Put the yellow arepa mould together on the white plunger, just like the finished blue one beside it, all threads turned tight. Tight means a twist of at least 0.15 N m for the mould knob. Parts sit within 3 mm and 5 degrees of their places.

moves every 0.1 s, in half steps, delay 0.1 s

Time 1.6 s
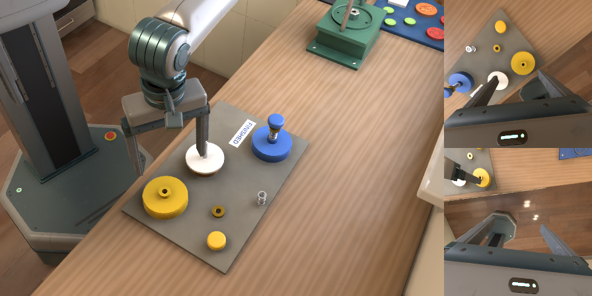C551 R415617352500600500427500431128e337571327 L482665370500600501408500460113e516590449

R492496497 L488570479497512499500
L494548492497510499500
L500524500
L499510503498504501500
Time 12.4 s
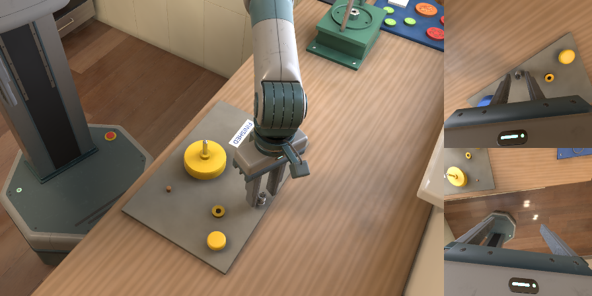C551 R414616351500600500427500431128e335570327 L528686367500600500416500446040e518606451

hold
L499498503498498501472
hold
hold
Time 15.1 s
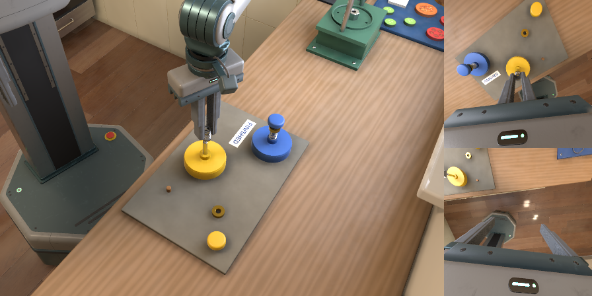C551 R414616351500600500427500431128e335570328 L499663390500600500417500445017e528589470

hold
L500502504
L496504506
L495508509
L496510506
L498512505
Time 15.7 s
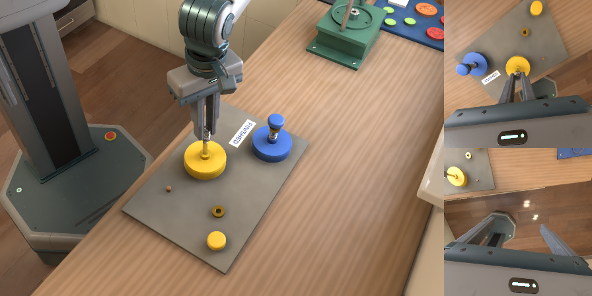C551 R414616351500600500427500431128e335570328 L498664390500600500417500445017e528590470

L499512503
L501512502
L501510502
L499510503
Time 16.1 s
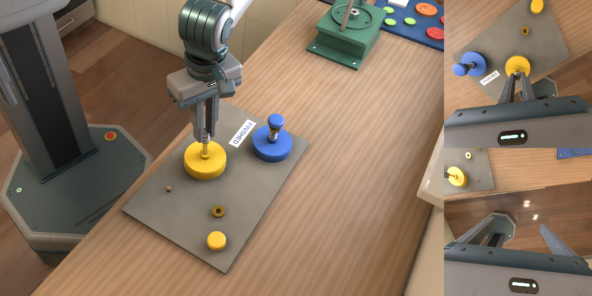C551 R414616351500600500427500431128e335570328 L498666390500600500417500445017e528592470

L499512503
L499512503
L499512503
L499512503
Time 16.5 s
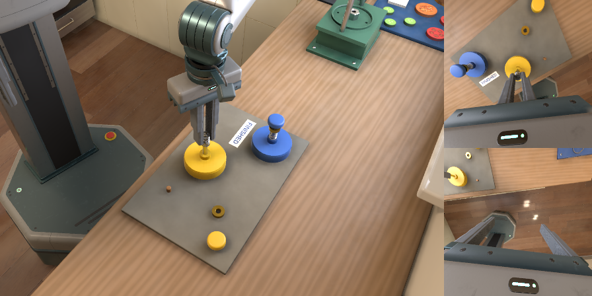C551 R414616351500600500427500431128e335570328 L498668390500600500417500445017e528593470

L499512503
L499512503
L499512503
L499512503
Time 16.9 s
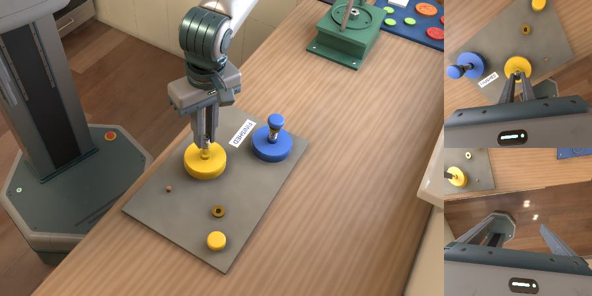C551 R414616351500600500427500431128e335570328 L498671391500600500417500445017e528594470

L501512502
L500512500
L498512501
L499512503
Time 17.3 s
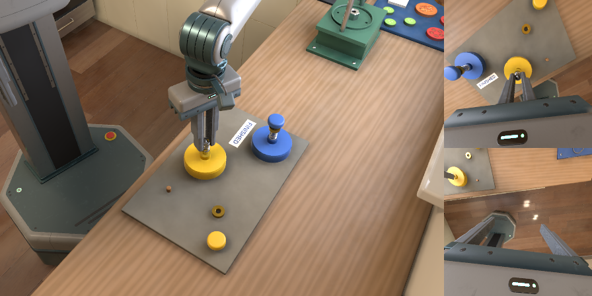C551 R414616351500600500427500431128e335570328 L498673390500600500417500445017e528596470

L499510503
L499510503
L499510503
L499510503
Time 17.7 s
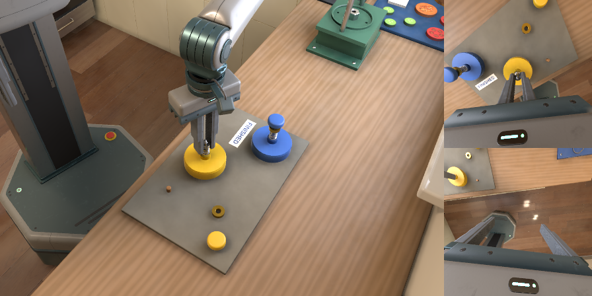C551 R414616351500600500427500431128e335570328 L498676390500600500417500445017e528597470

L499498503
hold
hold
hold
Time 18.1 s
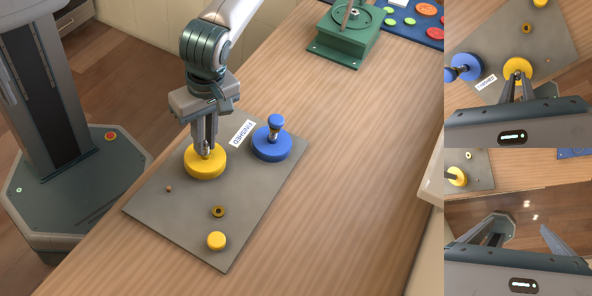C551 R414616351500600500427500431128e335570328 L498676390500600500417500445017e528597470

hold
hold
L499498503500500500529
hold
hold
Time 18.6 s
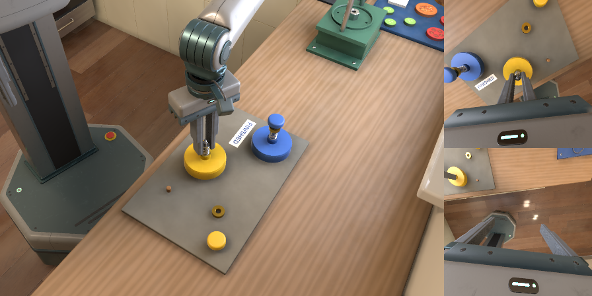C551 R414616351500600500427500431128e335570328 L498676390500600500417500445046e528597470

hold
L501498502
L501486502
L499468503
L499442503
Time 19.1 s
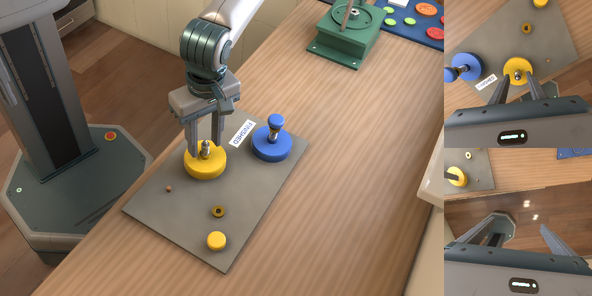C551 R414616351500600500427500431128e335570328 L498674390500600500417500445046e528596470

L499418503
L506420481
L513444449
L520486419
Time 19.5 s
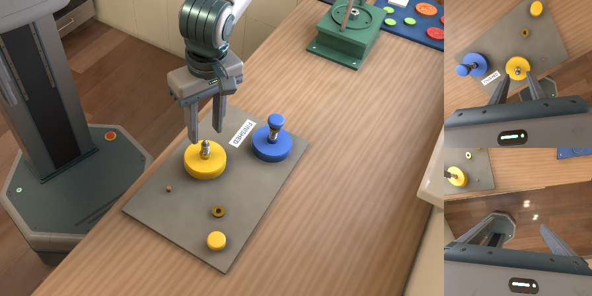C551 R414616351500600500427500431128e335570328 L499661387500600500417500445046e527590468

L525518401
L528542397
L529554399
L525558414
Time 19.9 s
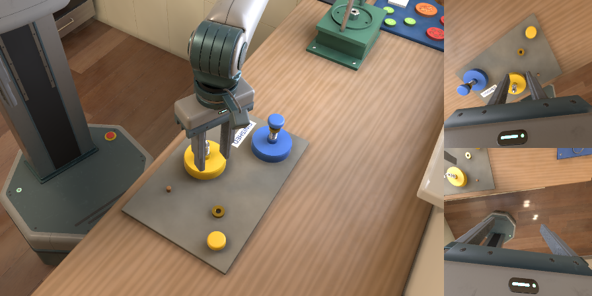C551 R414616351500600500427500431128e335570327 L504667369499600501417500445046e519594453

L518556433
L512548456
L508536476
L505520491
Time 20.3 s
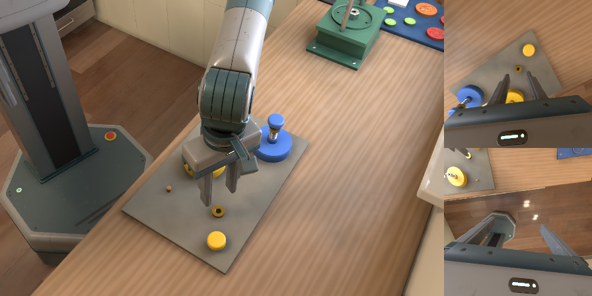C551 R414616351500600500427500431128e335570328 L506676359499600501417500445046e513600444

L502508499
hold
hold
hold
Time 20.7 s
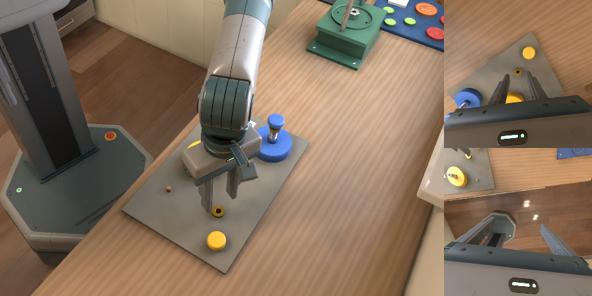C551 R414616351500600500427500431128e335570328 L507677359500600500417500445046e513601444

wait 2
L500516504
L500536504
L500552504
L501554502
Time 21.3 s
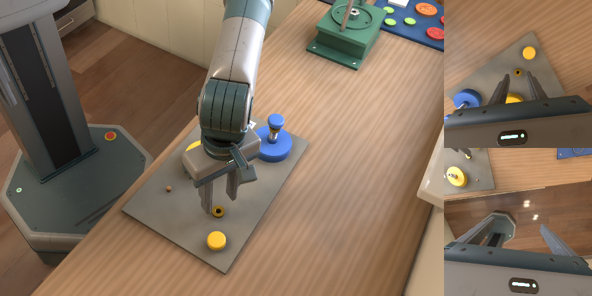C551 R413616351500600500427500431128e335570328 L507681359500600500417500445046e512604444

L501542502
L500528504
L499512503
hold
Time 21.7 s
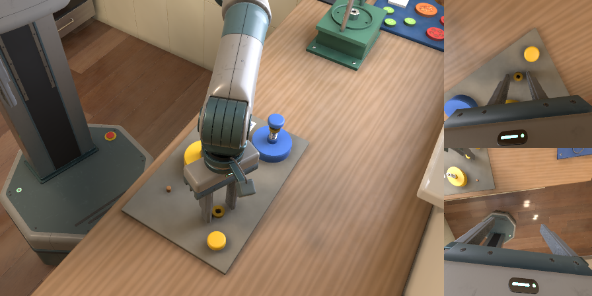C551 R414616351500600500427500431128e335570328 L507688359500600500417500445046e512608443

hold
L500498504500500500471
hold
hold
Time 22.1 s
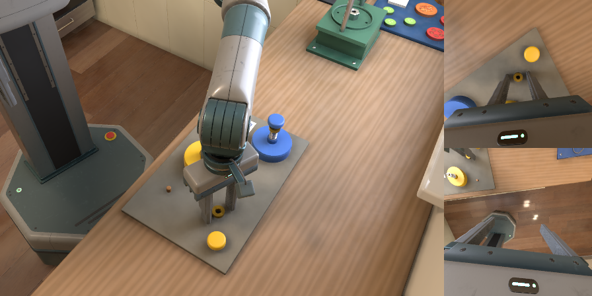C551 R414616351500600500427500431128e335570328 L507688359500600500417500445025e512608443

hold
hold
L499498503500500500492
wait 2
L498482510
L494462521
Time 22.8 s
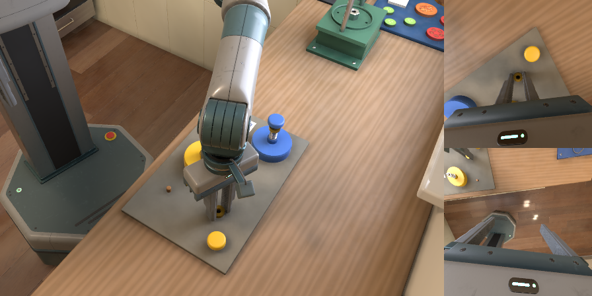C551 R414616351500600500427500431128e335570328 L507688359500600501417500445025e512607444

L491440540e527458532
L486428558
L481422574
L477420585
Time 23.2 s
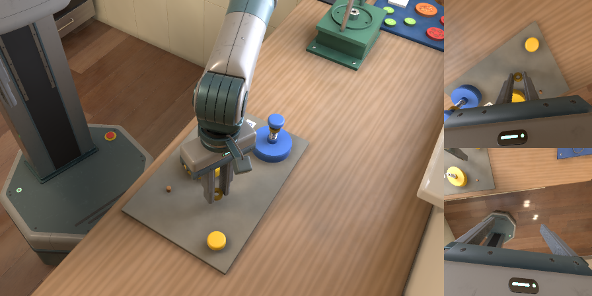C551 R414616351500600500427500431128e335571328 L505677367501600500417500445025e518599452

L476424592
L475430595
L477450589
L480470577
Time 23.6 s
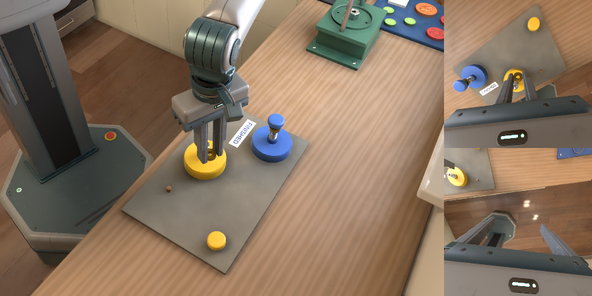C551 R414616351500600500427500431128e335571328 L501665383501600499417500445025e525591465

L485494552
L492506529
hold
hold
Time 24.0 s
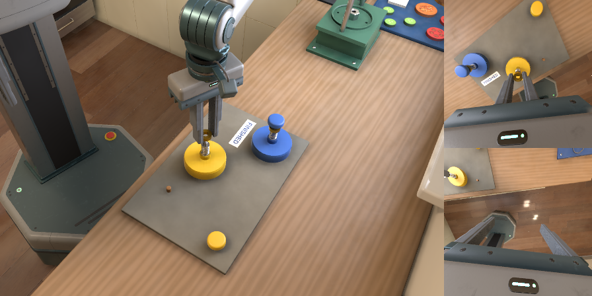C551 R414616351500600500427500431128e335571328 L499665390500600500417500445025e528591469

L499500503
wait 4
L498500501
L499504503
L499508503
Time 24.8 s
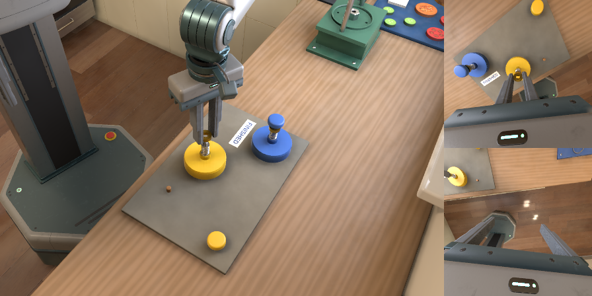C551 R414616351500600500427500431128e335571328 L499666390500600500417500445025e528592469

L499510503
L499510503
L499510503
L499510503
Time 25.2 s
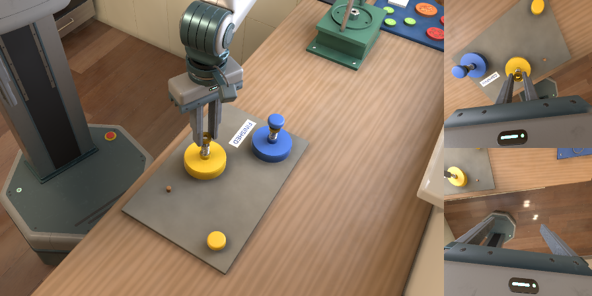C551 R414616351500600500427500431128e335571328 L499667390500600500417500445025e528593469

L499512503
L499512503
L499512503
L499510503
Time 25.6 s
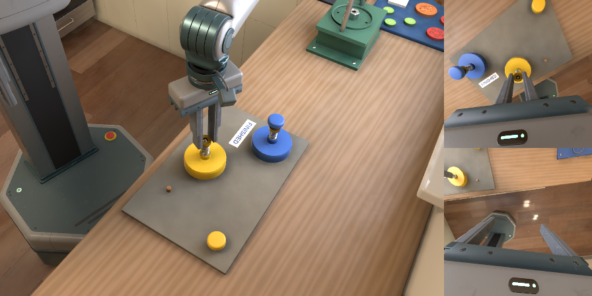C551 R414616351500600500427500431128e335571328 L499670390500600500417500445025e528594469

L499510503
L499508503
hold
L499498503
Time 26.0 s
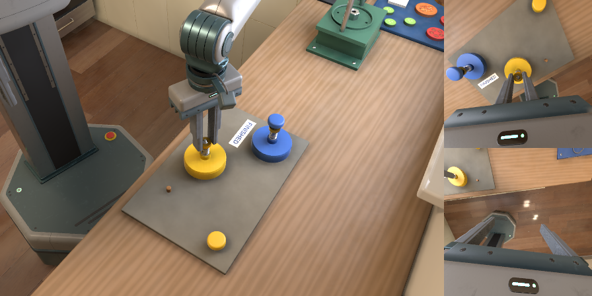C551 R414616351500600500427500431128e335571328 L499671390500600500417500445025e528595469

hold
hold
hold
hold
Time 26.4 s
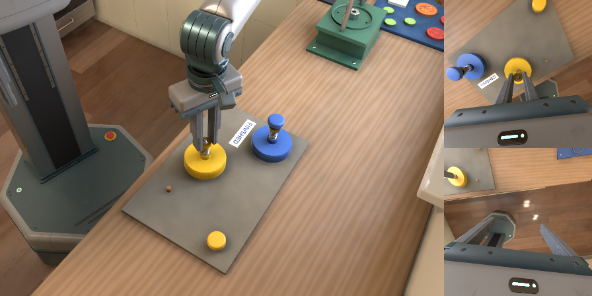C551 R414616351500600500427500431128e335571328 L499671390500600500417500445025e528595469

hold
L501498502500500500531
hold
hold
hold
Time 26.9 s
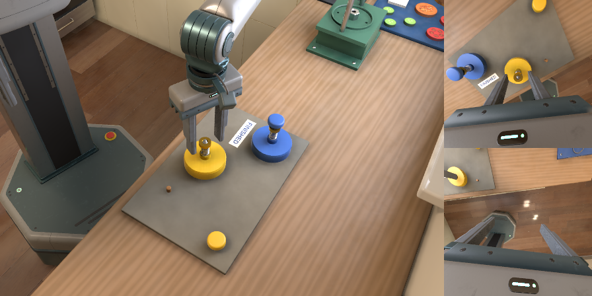C551 R414616351500600500427500431128e335571328 L499671390500600501417500445056e528595469

L499496503499498498500
L499484503499486498500
L500466500500470500500
L502448486498450501500
L503442465498436501500
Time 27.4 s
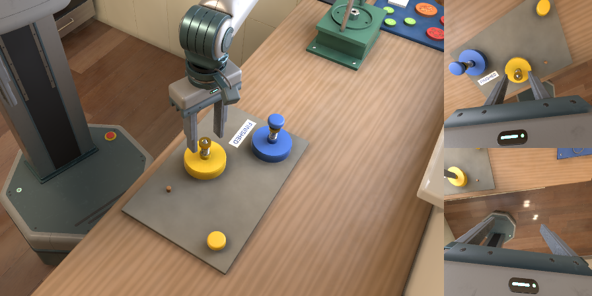C551 R414616351500600500427500431128e335571328 L499666389500600500426500433056e527592469

L508452438500420500500
L511466419500408500500
L514484406500398500500
L515496404499390498500
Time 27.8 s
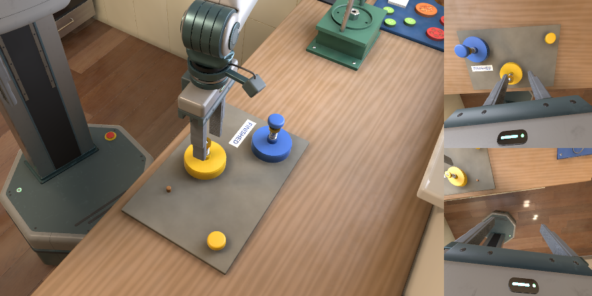C551 R414616351500600500427500431128e335571328 L501660376500600500471500404056e522589458

L515506404499384498500e442500413
L515514404499382498500
L516522405497382499500
L515532408497384499500
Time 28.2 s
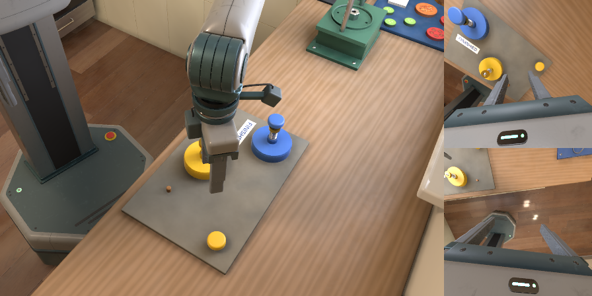C551 R414616351500600500427500431128e335571328 L503662358499600501540501409056e511590443

L514544415498390496500
L513552422498396496500
L509558442498408496500
L508556463496418497500
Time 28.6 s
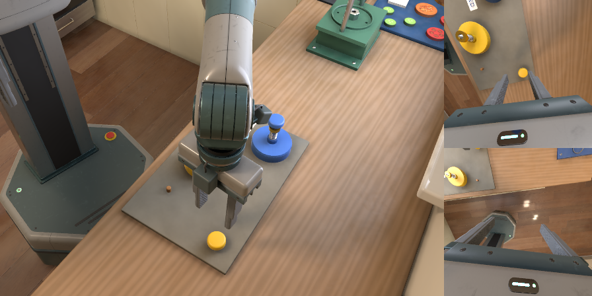C551 R414616351500600500427500431128e335571328 L505670344499600501587501451056e497597429

L506544484498434496500
L505528496499448498500
L501514502499470498500
L500504504497486499500
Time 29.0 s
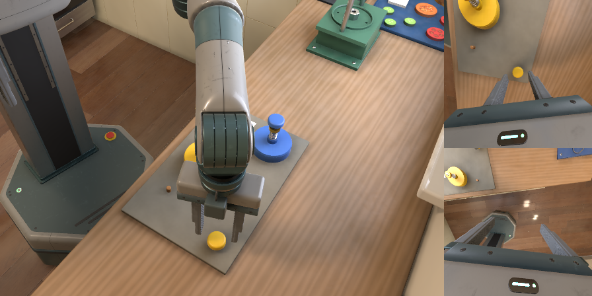C551 R414616351500600500427500431128e335571328 L506677341500600501599501484056e493601425

hold
hold
L499498503500500500500
hold
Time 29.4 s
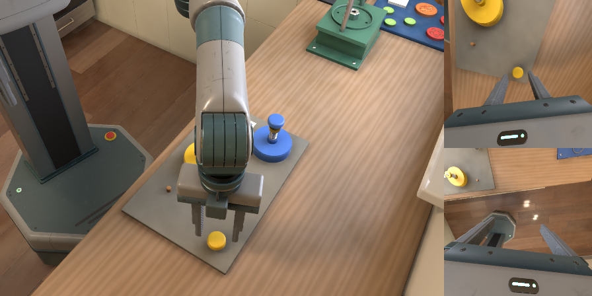C551 R414616351500600500427500431128e335571328 L506677341500600500599500485056e494601426

L497498504
hold
hold
hold
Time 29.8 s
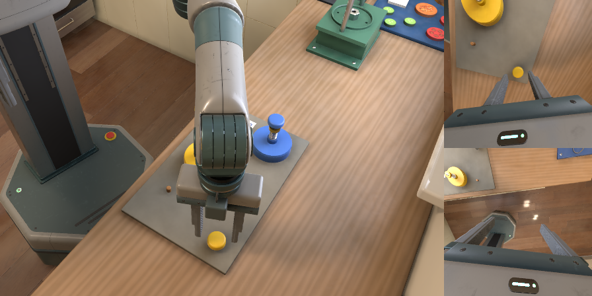C551 R414616351500600500427500431128e335571328 L506677341500600500599500485056e493601426

hold
hold
hold
L499498507
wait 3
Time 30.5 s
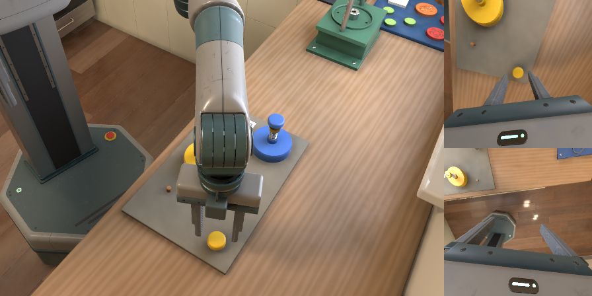C551 R414616351500600500427500431128e335571328 L506677342500600500599500485056e494601426

hold
L500512504
L500528504
L500542504
L500544504
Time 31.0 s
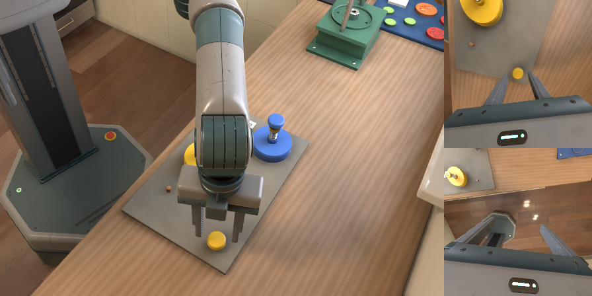C551 R413616351500600500427500431128e335571328 L506680342500600500599500485056e493604426

L498536505
L498522505
L498510505
hold
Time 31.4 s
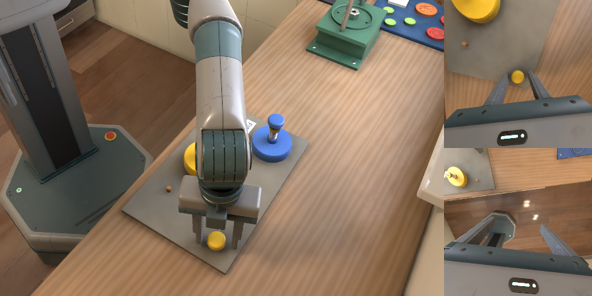C551 R414616351500600500427500431128e335571328 L506686342500600500599500485056e493607426

L500500504
L500498504500500500472
hold
hold
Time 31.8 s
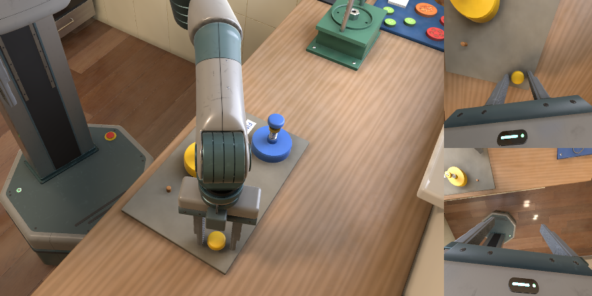C551 R414616351500600500427500431128e335571328 L506687342500600500599500485035e493607426

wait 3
L499486512500486500490
L497474521500470500500
L494458538500450500500
L491452554498434501500
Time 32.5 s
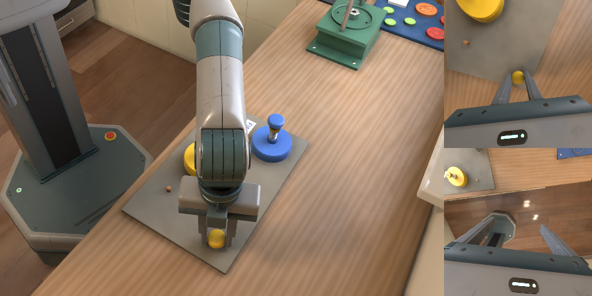C551 R414616351500600500427500431128e335571328 L506684343500600500600500496034e497604429

L489446568498418501500
L489448577501408502500
L488448580501398502500
L487450582501390502500e549446563
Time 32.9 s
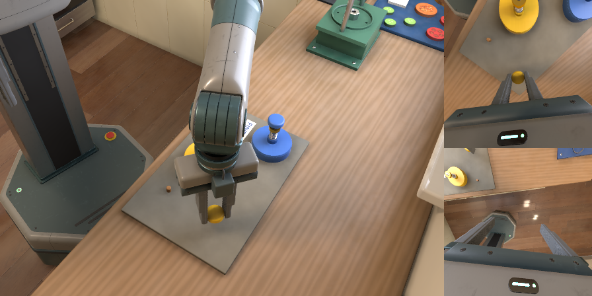C551 R414616351500600500427500431128e335571328 L504675354501600499590500544034e510595441

L485454583501384502500
L486456585501382502500
L486458585501382502500
L487460587502384504500
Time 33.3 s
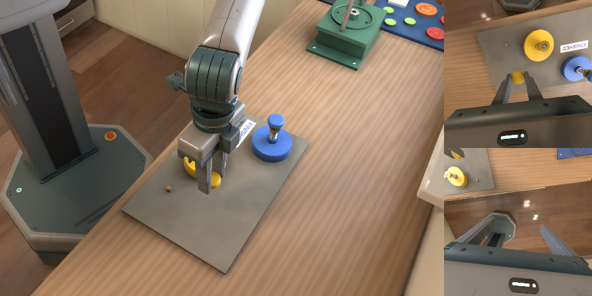C551 R413616351500600500427500431128e335571328 L502668368501600499540501592034e518585454

L485464588502388504500
L487472587502394504500
L487484578503406501500
L490496565503416501500
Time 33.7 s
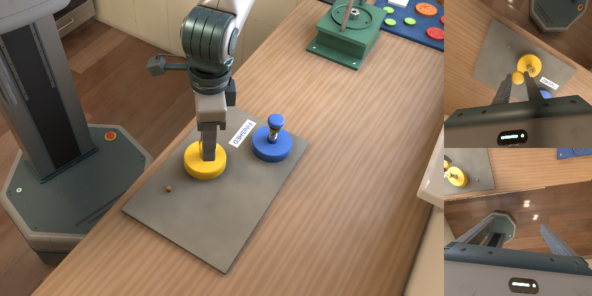C551 R414616351500600500427500431128e335571328 L500662383500600499474501597034e523578466

L492506544503432501500
L498510523501448502500e502494508
L497508508500468500500
L499502503500486500500
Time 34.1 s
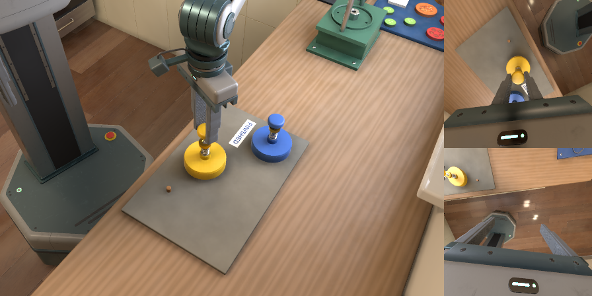C551 R414616351500600500427500431128e335571328 L499663390500600500439500579034e524576469

hold
hold
hold
hold
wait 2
